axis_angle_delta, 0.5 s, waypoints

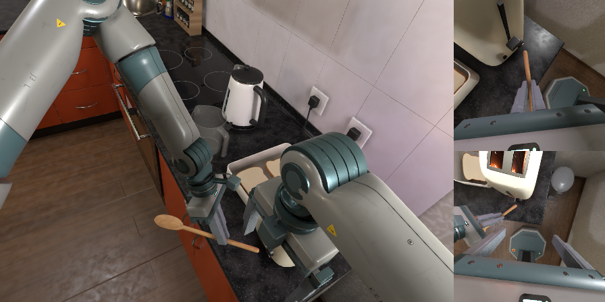R 520 48 1101, 0 0 -100, 0 -100 0, 128. L 526 195 911, 16 -41 -90, -73 -66 17, 10. Camera 323 -48 1570, 40 56 -72, 86 -49 10

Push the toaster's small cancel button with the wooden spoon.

right position: 0.0 0.1 0.0; rotation: 0.63 -0.78 0.01 0.1
left position: -3.2 -1.0 0.1; rotation: -0.18 0.19 0.97 32.4; gripper: 0.1
